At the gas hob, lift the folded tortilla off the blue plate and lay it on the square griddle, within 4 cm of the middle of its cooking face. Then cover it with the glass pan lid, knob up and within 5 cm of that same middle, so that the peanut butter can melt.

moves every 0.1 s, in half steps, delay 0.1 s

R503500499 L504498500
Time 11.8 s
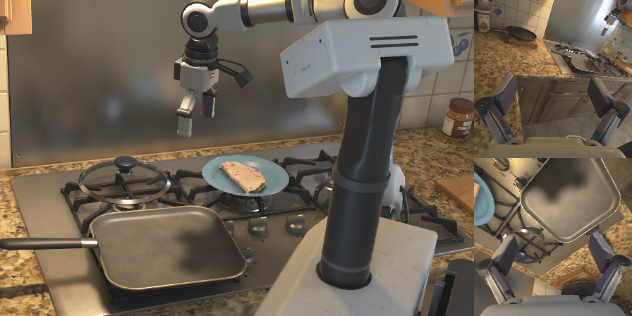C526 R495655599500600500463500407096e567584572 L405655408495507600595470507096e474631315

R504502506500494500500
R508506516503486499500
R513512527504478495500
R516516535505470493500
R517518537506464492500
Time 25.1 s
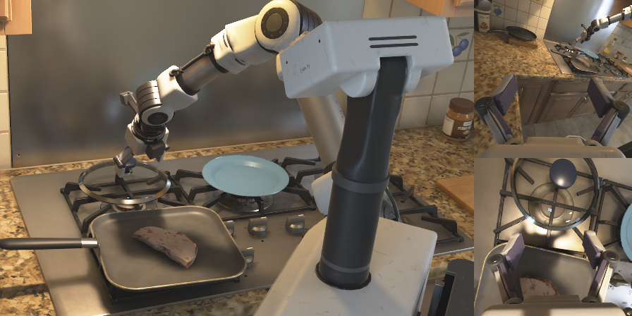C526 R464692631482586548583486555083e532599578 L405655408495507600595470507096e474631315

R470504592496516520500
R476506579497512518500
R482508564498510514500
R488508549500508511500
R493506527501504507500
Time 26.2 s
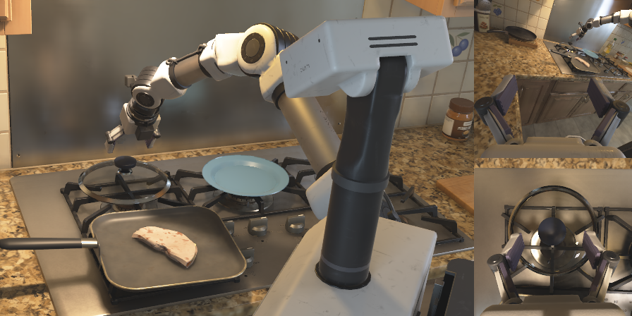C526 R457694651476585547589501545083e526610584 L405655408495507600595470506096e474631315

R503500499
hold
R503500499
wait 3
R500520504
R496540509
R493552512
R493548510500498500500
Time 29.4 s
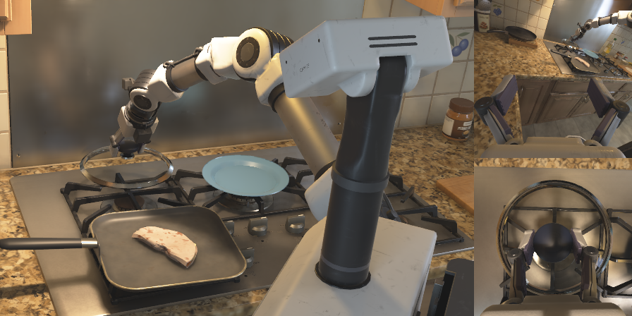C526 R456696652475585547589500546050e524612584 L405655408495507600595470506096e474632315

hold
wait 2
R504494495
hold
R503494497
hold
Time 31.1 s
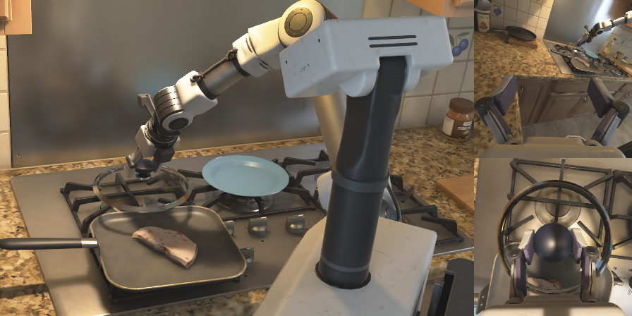C526 R469693622471584545584500554050e543598582 L405655408496507600595470506096e474631315

R552500392498496499500
R549500393500494500500
R548502396500494500500
R542518411498494499500
R534536430499494497500
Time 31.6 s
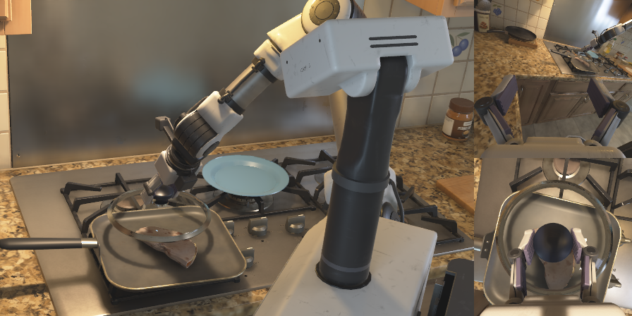C526 R480694596468584544582500558050e552592579 L405655408495507600595470506096e474631315

R523548455499494497500
R514552478
R508542492
R505528498
R504512500
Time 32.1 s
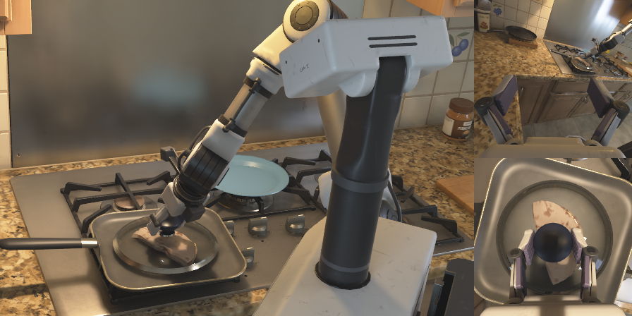C526 R484705588468585543580500560050e545594580 L405655408495507600595470507096e474631315

hold
hold
hold
hold
R502502501500500500535
hold
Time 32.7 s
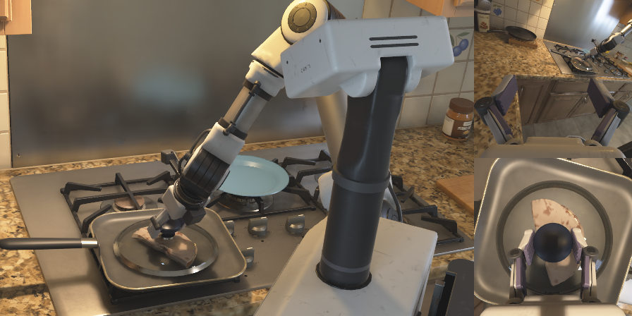C526 R484706588468585543580500560050e544596580 L405655408495507600595470506096e474631315

hold
hold
hold
hold
R502488501500500500503
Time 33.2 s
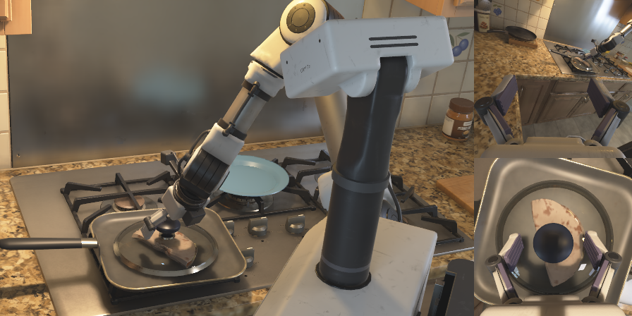C526 R484706588468585543580500560085e544596580 L405655408495507600595470507096e474631315

R502468501501502498500
R499444497501502498506
R491424490501502498500
R480414481501500498503
R467414471501498498500
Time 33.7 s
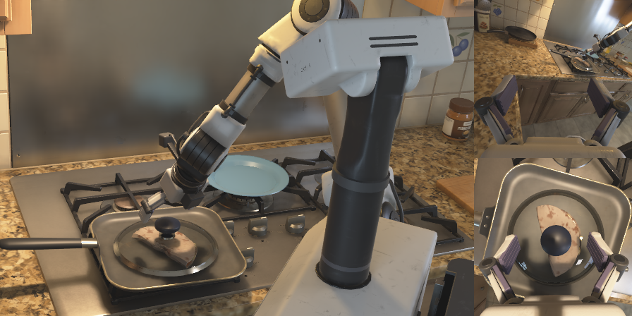C526 R482694587469585543580499559095e547588575 L405655408495507600595470506096e474631315

R458422467499496497500
R458434467498496499500
R464446472
R473458478498500504500
R479466483
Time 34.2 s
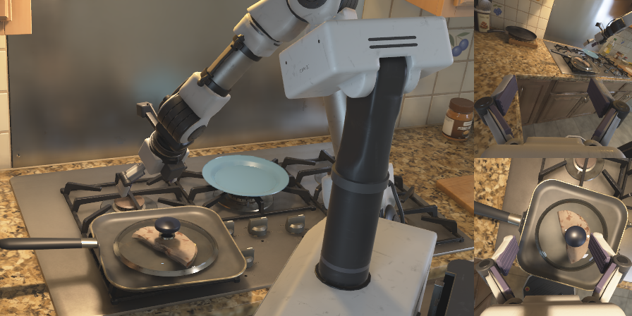C526 R472677578469585543579498561096e541572547 L405656408495507600595470506096e474631315

R486472487498500504500
R490482492498500504500
R497492497
hold
hold
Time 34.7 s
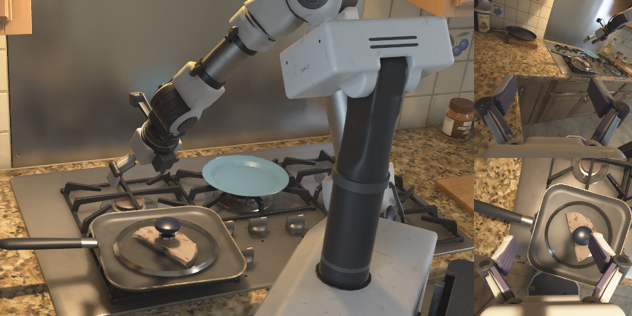C526 R469673576468585542580500560096e540569542 L405655408495507600595470506096e474631315

hold
hold
R503500503
R504502506
hold
hold
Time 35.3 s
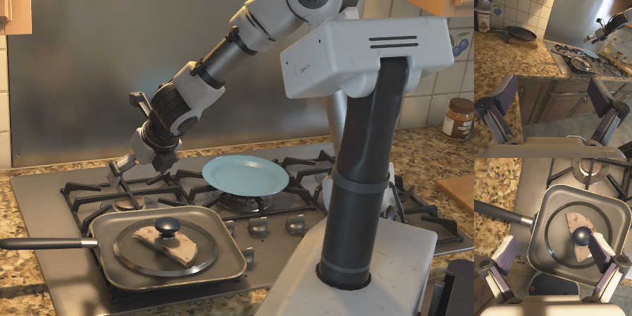C526 R469673576468585542580500561096e540570543 L405655408495507600595470506096e474631315

hold
hold
hold
hold
hold
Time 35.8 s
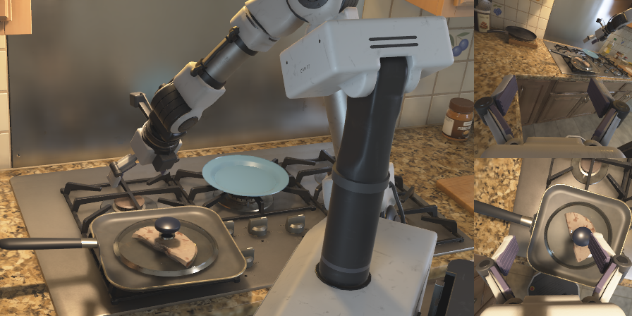C526 R469673577468585542580500561096e540570543 L405655408495507600595470506096e474631315

hold
hold
hold
hold
hold
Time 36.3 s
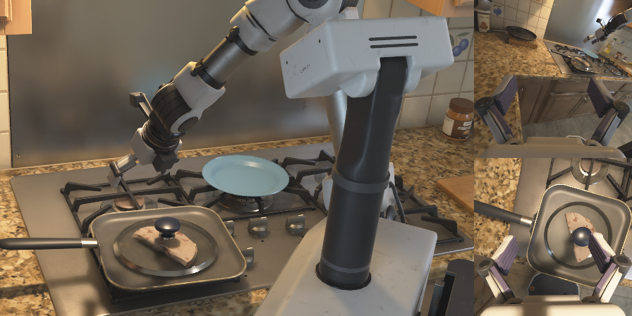C526 R469673577468585542580500561096e540570543 L405655408495507600595470506096e474631315

done
